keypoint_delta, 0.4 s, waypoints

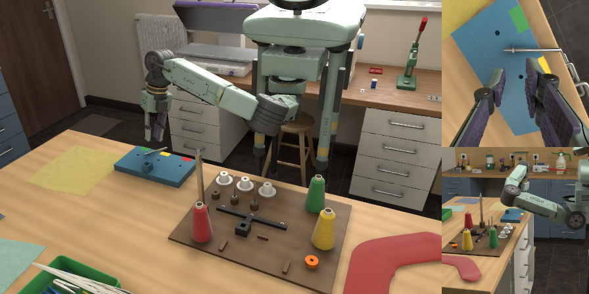R -243 568 999, -20 98 -8, 79 21 57, 24. Base. Camera 1576, -2 53 85, 100 3 0

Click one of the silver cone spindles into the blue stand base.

R493502506503504526520499480 B500501500
